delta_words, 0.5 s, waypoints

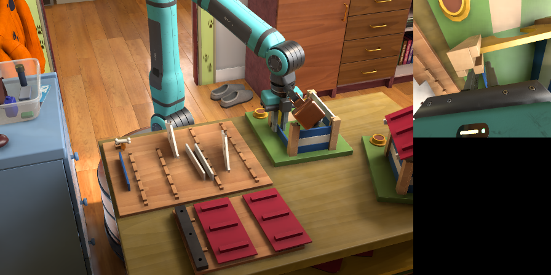R 210 793 1225, 0 100 1, 97 0 24, 17. Camera 839, 0 56 83, 100 1 0

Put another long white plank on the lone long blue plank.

R left 34 up 70 near 21 ccw 1 close 3
